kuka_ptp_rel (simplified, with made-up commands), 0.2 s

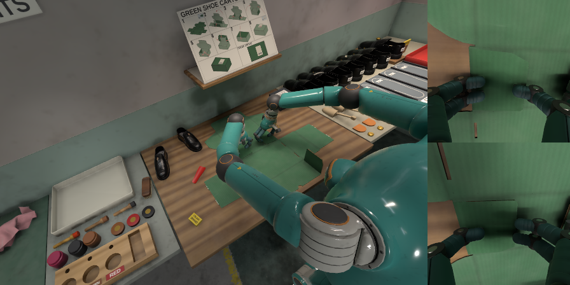R joints 88 30 -80 53 91 -66 -51, 617 -78 10, 10 14 -99, -4 99 13, 40, tips 0 -29 129, 12 30 130, -12 27 130. L joints 83 28 -67 53 -102 73 -49, 614 69 8, 10 -14 -98, 0 -99 14, 38, tips 0 28 130, 12 -27 130, -12 -27 129. Torso joints 466. Base. Camera -28 460 824, 67 -26 -70, -48 -87 -14

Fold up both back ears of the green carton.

R: PTP_REL {A1 0.55, A2 0.72, A3 0.24, A4 1.12, A5 0.05, A6 -0.65, A7 0.55}
R: GRIP(36.6)
R: SET_index({index_x 0.0, index_y -1.1, index_z 0.0})
L: PTP_REL {A1 0.60, A2 0.54, A3 0.00, A4 0.91, A5 -0.01, A6 0.78, A7 1.10}
L: GRIP(39.1)
